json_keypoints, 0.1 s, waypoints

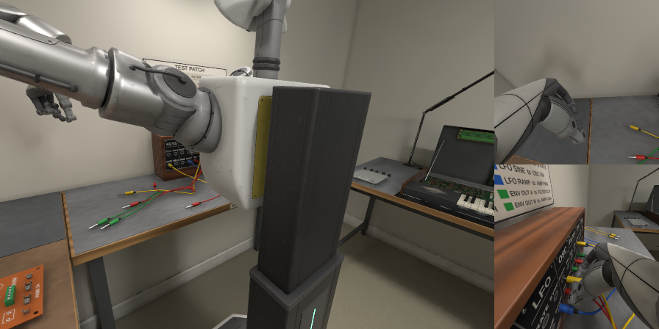R 638 -133 129, 57 -4 -82, -7 -100 0, 0, tips 18 40 121, 19 62 123, 7 49 67, -11 47 60. L 498 375 336, 12 -23 -97, -89 -47 0, 5, tips 17 -35 122, 18 -66 124, 7 -47 80, -11 -43 71. Base. Camera -348 405 451, 70 -63 -32, -65 -75 6
{"right": {"points": [569.9, -128.2, 227.9, 639.0, -123.1, 129.4, 637.5, -143.0, 129.4], "thumb": [18.0, 39.8, 120.9], "index": [18.9, 62.4, 122.8], "middle": [7.0, 48.7, 67.4], "ring": [-10.8, 46.6, 60.3]}, "left": {"points": [483.4, 403.0, 451.8, 487.2, 369.5, 335.9, 509.2, 381.1, 336.0], "thumb": [17.2, -35.3, 122.3], "index": [18.4, -66.3, 123.9], "middle": [7.0, -46.5, 79.9], "ring": [-10.5, -43.1, 71.5]}, "base": [0.0, 0.0, 0.000]}

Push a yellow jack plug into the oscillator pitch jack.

{"right": {"points": [586.9, -129.7, 227.0, 656.5, -124.4, 128.8, 655.0, -144.3, 128.7], "thumb": [21.9, 71.4, 103.3], "index": [25.3, 32.3, 102.1], "middle": [7.0, 47.9, 67.9], "ring": [-10.8, 46.7, 60.3]}, "left": {"points": [484.7, 402.6, 451.3, 488.5, 369.1, 335.4, 510.4, 380.6, 335.5], "thumb": [17.0, -35.5, 122.2], "index": [18.3, -66.9, 123.6], "middle": [7.0, -46.7, 79.9], "ring": [-10.5, -43.0, 70.3]}, "base": [0.2, -0.1, 0.000]}
